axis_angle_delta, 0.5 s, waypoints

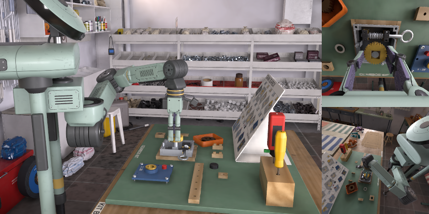R 553 55 93, 0 0 -100, -31 -95 0, 56. Base. Camera 269 -1188 502, 18 96 -23, 98 -18 -1

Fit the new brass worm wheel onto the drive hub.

position: 0.0 0.0 -1.2; gripper: 4.7
base: 0.0 0.0 0.0
